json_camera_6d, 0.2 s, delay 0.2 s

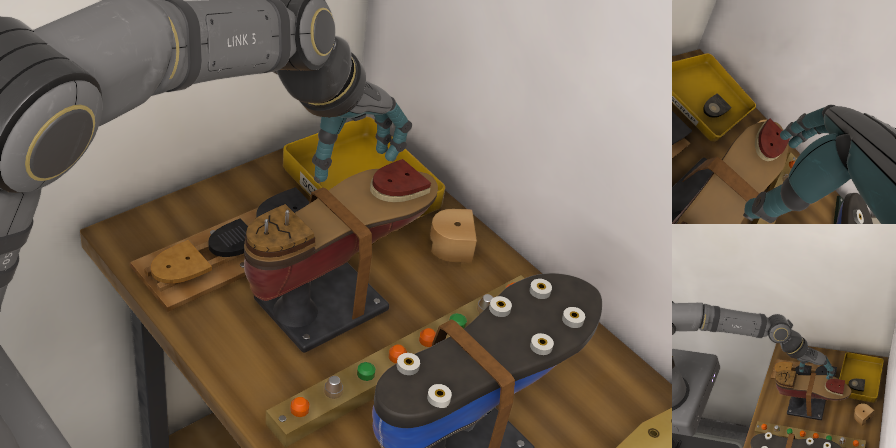R 19 -66 1136, -10 75 66, 79 -34 50, 70, tips 13 -2 104, 18 80 105, 3 80 105. Base. Camera 914, 6 -73 -68
{"arm": {"position": [0.019, -0.066, 1.136], "rotation": [-0.600, -0.569, 0.563, 0.794, -0.340, 0.504], "gripper": 0.070, "thumb": [0.013, -0.002, 0.104], "index": [0.018, 0.080, 0.105], "middle": [0.003, 0.080, 0.105]}, "base": [0.000, 0.000, 0.000]}

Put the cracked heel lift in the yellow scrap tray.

{"arm": {"position": [-0.052, -0.034, 1.093], "rotation": [-0.594, -0.571, 0.567, 0.801, -0.359, 0.478], "gripper": 0.070, "thumb": [0.013, -0.002, 0.104], "index": [0.018, 0.080, 0.105], "middle": [0.003, 0.081, 0.105]}, "base": [0.000, 0.000, 0.000]}
